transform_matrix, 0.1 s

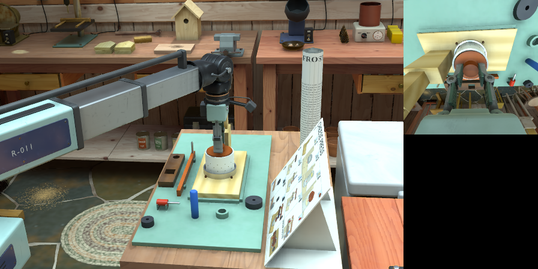R 729 -422 825, 0 0 -100, -100 0 0, 32. Base. Camera -651 -623 1487, 90 16 -41, 16 -99 -5
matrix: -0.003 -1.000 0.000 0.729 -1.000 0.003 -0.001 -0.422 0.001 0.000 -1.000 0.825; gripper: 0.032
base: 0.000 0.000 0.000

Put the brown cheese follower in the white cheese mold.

matrix: -0.003 -1.000 0.001 0.729 -1.000 0.003 -0.002 -0.422 0.002 -0.001 -1.000 0.815; gripper: 0.000
